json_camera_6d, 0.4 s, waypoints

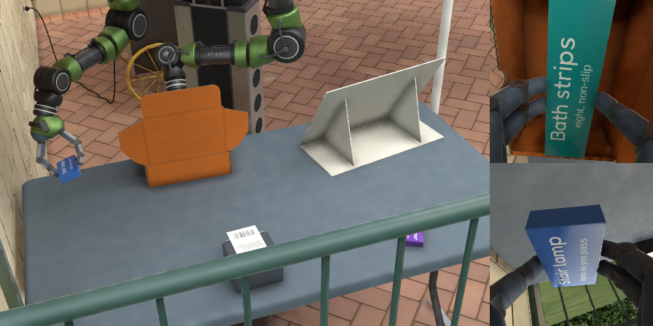R -482 7 1754, 45 89 5, 88 -45 13, 49, tips 0 -34 145, 12 32 146, -12 32 147. L -187 -83 1943, 5 82 57, 23 54 -81, 45, tips 0 31 145, 12 -31 147, -12 -31 146. Base. Camera 1876, -5 -82 -57
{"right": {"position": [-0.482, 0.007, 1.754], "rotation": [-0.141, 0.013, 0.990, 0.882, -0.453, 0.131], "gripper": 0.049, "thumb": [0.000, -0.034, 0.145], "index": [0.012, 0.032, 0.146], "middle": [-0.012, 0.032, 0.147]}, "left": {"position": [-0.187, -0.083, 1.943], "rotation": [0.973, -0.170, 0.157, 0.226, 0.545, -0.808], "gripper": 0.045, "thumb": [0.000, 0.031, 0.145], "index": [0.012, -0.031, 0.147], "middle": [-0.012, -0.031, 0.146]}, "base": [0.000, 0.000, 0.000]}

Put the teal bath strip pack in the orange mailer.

{"right": {"position": [-0.482, 0.007, 1.754], "rotation": [-0.141, 0.013, 0.990, 0.882, -0.453, 0.131], "gripper": 0.035, "thumb": [0.000, -0.021, 0.143], "index": [0.012, 0.021, 0.144], "middle": [-0.012, 0.022, 0.145]}, "left": {"position": [-0.186, -0.044, 1.970], "rotation": [0.972, -0.172, 0.158, 0.227, 0.544, -0.808], "gripper": 0.030, "thumb": [0.000, 0.020, 0.142], "index": [0.012, -0.021, 0.145], "middle": [-0.012, -0.022, 0.144]}, "base": [0.000, 0.000, 0.000]}
